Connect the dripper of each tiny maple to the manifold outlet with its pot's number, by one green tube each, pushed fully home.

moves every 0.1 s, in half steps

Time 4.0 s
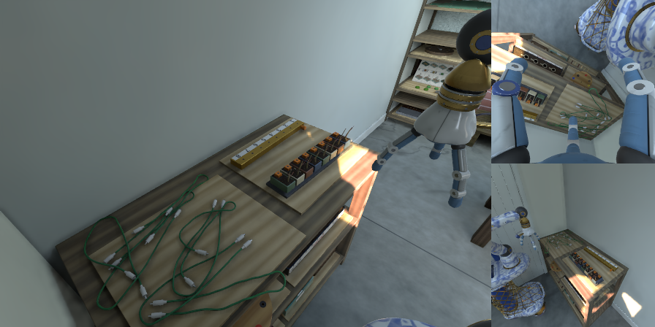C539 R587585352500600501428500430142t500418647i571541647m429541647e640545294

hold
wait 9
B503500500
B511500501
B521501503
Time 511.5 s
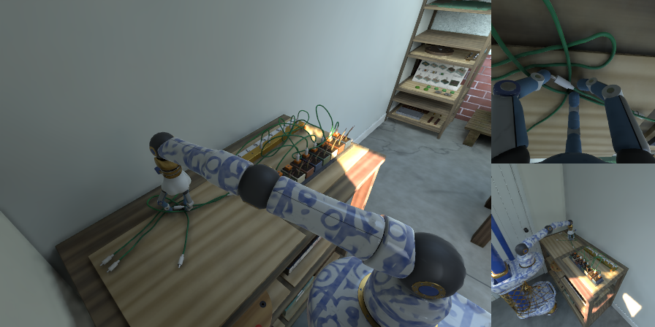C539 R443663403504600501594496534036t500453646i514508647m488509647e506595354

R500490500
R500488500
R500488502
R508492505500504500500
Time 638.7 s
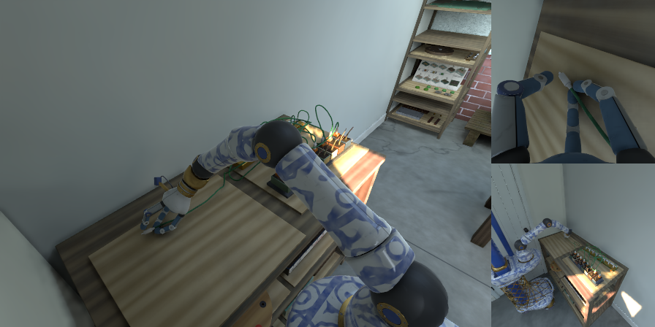C539 R426662380435567463553574541023t500458647i508504647m493504647e515572359

Rt500503502
Rt500506501
Rt500507501
Rt500508500
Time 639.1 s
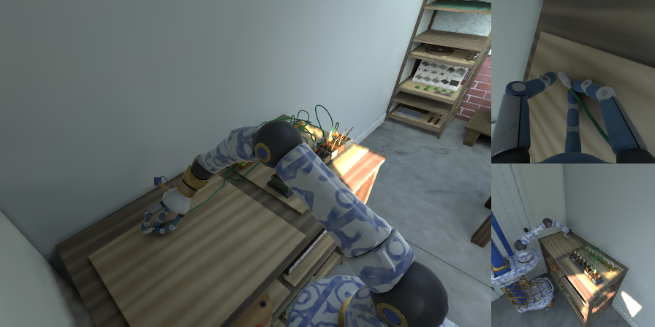C539 R426662380435567463553574541021t500462649i508504647m493504647e515572359

Rt500508500
Rt500509499
Rt500509499
Rt500509499
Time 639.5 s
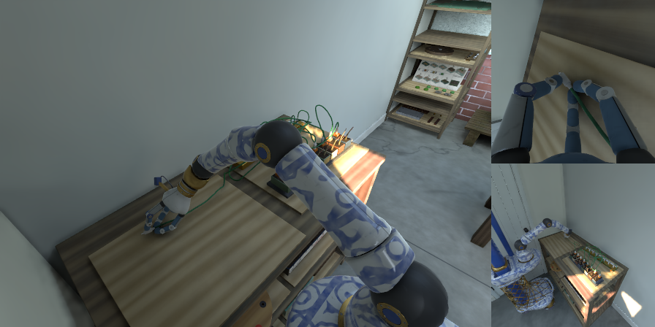C539 R426662380435567463553574541013t500474648i508504647m493504647e515572359

Rt500508499
Rt500506499i497498500m503499500
Rt500508499i495497500m505497500
Rt500508499i494497499
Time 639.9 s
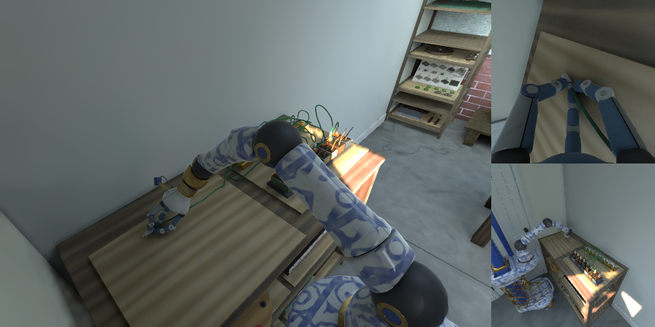C539 R426662380435567463553574541006t500483647i507504648m493504648e515572359

Rt500502499m503499498
Rt500505498i490495495m510495495
Rt500510495i485492491m515492491
Rt500513494i482490488m520490488
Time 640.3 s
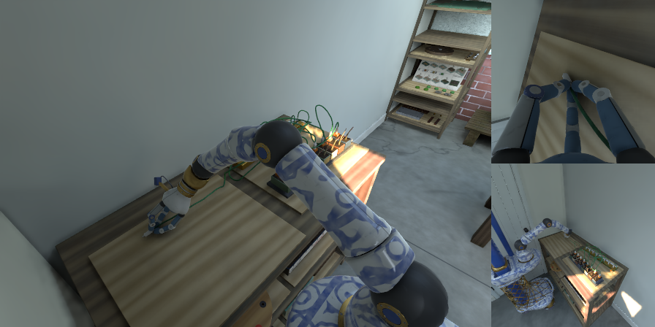C539 R426662380435567463553574541002t500486647i506502648m493502648e515572359

R500498500i482491488m519491488
R500496500
R502492500
R502490500
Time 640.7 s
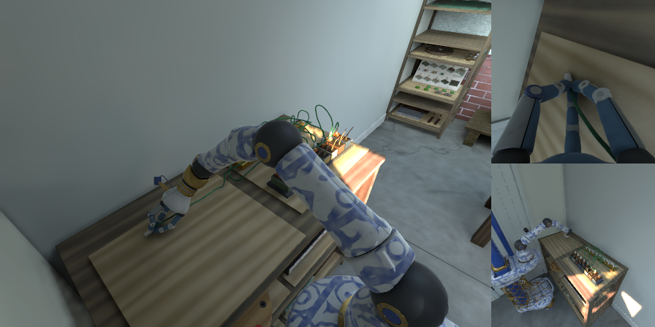C539 R426662380435567463553574541001t500487647i506502648m494502648e515571359

R500488500
R500490500
R500492500
R500494500
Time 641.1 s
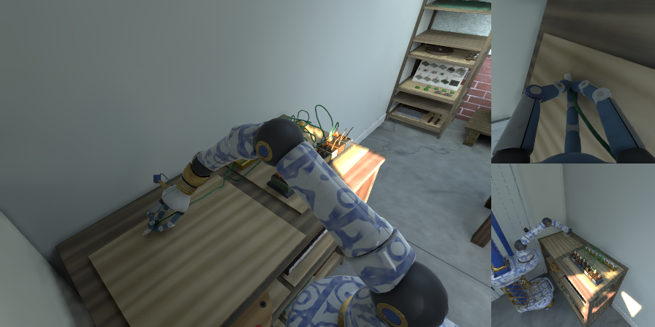C539 R426660380435567463553574541001t500487647i506502648m494502648e516570358

hold
hold
hold
R504478500504498500500
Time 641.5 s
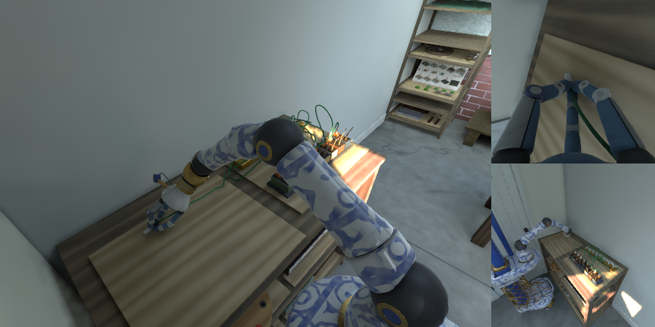C539 R426659380435567463554574541001t500487647i506502648m494502648e516570358

R508452499510494501500
R512420499516488501500
R512398499520484500500
R514384497524482498500
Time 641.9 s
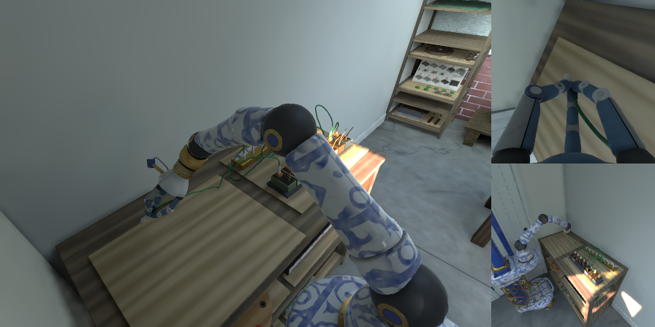C539 R429641380438571467549568555001t500487647i506502648m494502648e519560353

R516378499524482498500
R518374498524480498500
R518376498524480498500
R514386499522482498500
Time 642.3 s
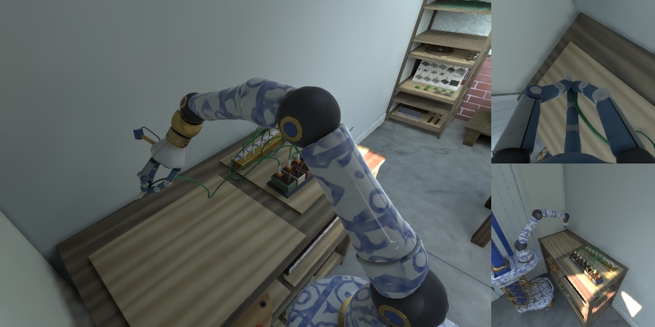C539 R433615380443577472541556572001t500487647i506502648m494502648e525548343

R512402499518484498500
R510430499512488499500
R506454499508492499500
R502478500
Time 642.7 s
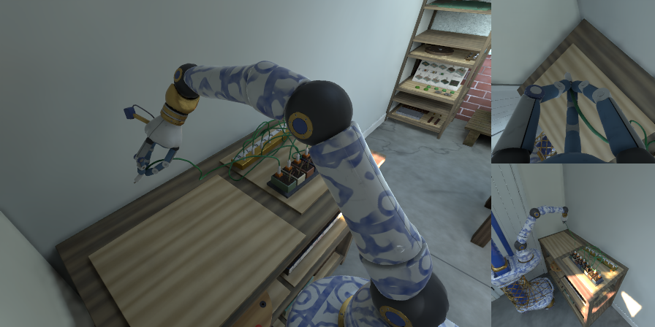C539 R434602380446580475535549580001t500487647i505502648m494502648e527544339

hold
hold
hold
hold
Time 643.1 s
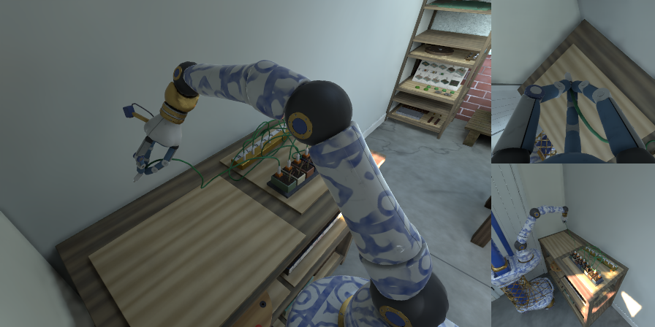C539 R434602380446580475535549580001t500487647i505502648m494502648e527544339

hold
hold
B500496500
B500490500
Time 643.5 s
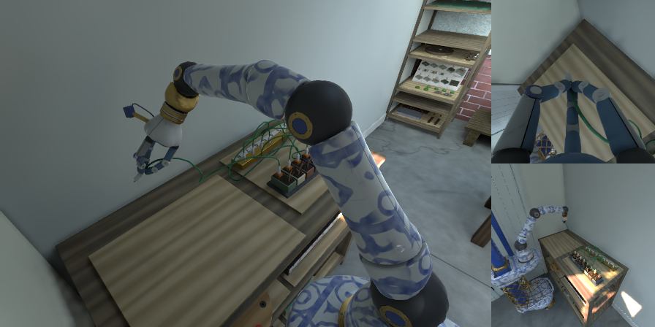C539 R435602380446580475535549580001t500487647i505502648m494502648e527544340

Rt500510495i484492490m516492490 B500482500
Rt500508496i486493492m514493492 B500475500
B500468500
B500461500
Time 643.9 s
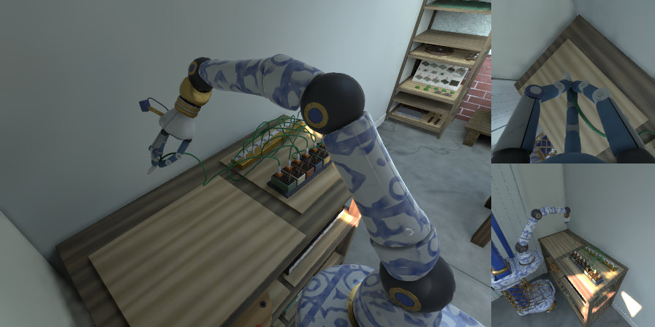C539 R443602389446580475535549580001t500486647i506502648m494502648e534544347

B501456500
B501451500
B500446500
B500442500
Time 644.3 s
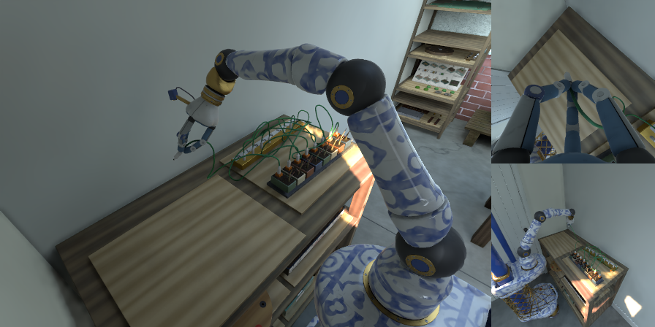C539 R458602404446580474535549580001t500486647i506502648m494502648e548544362

B500440500
B501438500
B501437501
B500437501
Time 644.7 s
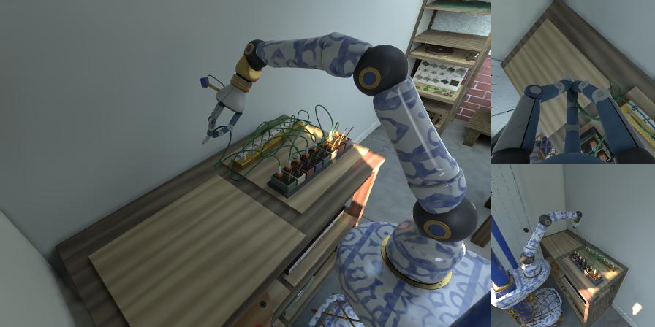C539 R476602424446580474535549580001t500486647i506502648m494502648e566544381

B500438500
B500440500
B501443500
R500500500 B500447500
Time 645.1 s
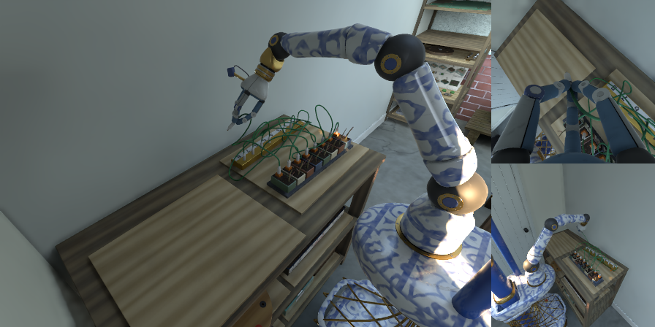C539 R493602442446580474535549580001t500486647i505502648m494502648e583544399

B500451500
B500456500
B501461500
B500468500
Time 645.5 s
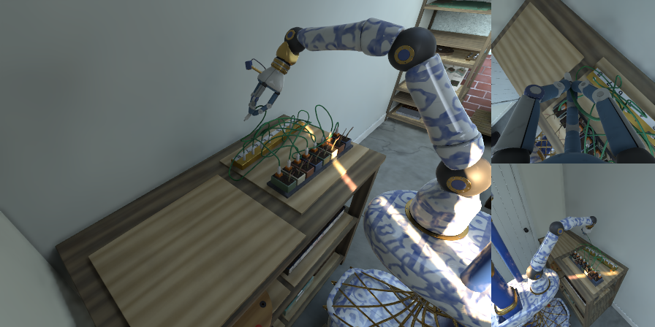C539 R506602455446580474535549579001t500486647i505502648m494502648e597544413

B500475500
B500483500
B500490500
hold
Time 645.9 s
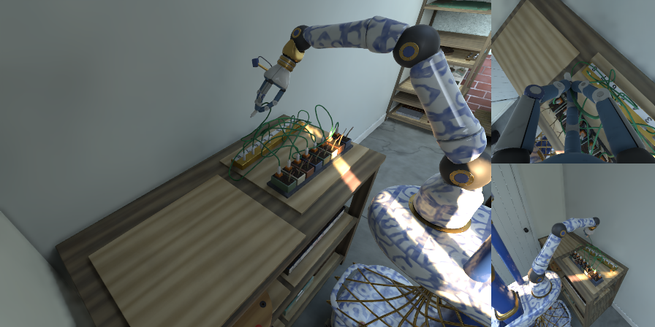C539 R510602460446580474535549580001t500486647i505502648m494502648e602544419

hold
hold
hold
hold
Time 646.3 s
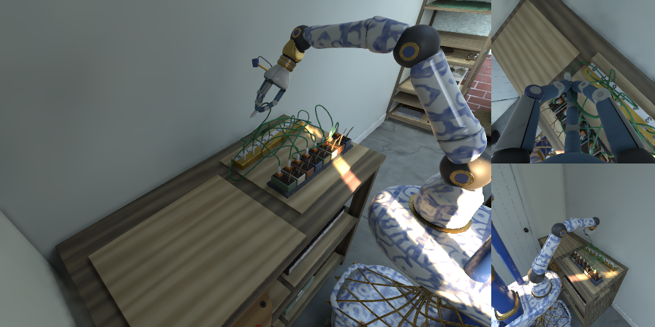C539 R510602459446580474535549580001t500486647i505502648m494502648e602544419

R508498499510490499500
R516498499522480496500
R526498500534468493500
R534498499542456492500
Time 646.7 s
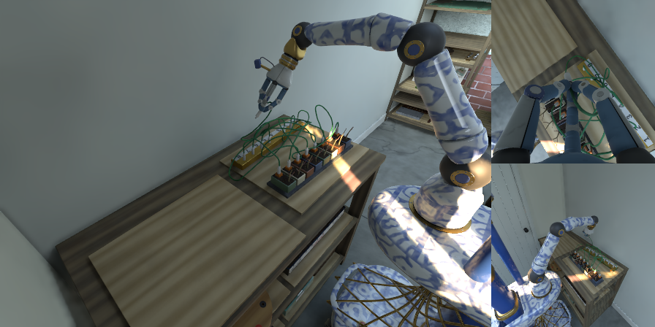C539 R513602460451585479525536590001t500486647i505502648m494502648e603543417

R538498501547446488500
R542498500549442486500t500510496i485492491m516493491
R542498498549438482500t500511495i484492489m517492489
R544498498546436478500t500512494i482491488m518491488
